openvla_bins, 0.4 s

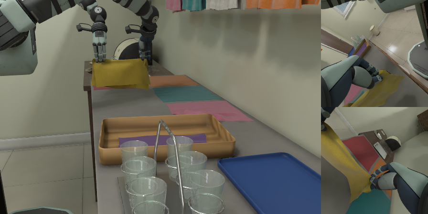R -71 -202 1274, 1 96 29, -20 -28 94, 0, tips 16 46 100, 17 55 104, 4 31 101, -11 42 103. L -254 -192 1238, 0 96 29, -20 -29 94, 0, tips 14 -29 104, 18 -40 105, 4 -38 105, -10 -39 102. Base. Camera 342, 0 -96 -29

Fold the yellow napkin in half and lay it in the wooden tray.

128 128 128 128 128 128 0 128 128 128 128 128 128 128 128 128 128 128 128 128 127 128 128 128 128 0 128 128 128 128 128 128 128 128 128 128 128 128 128 128 128
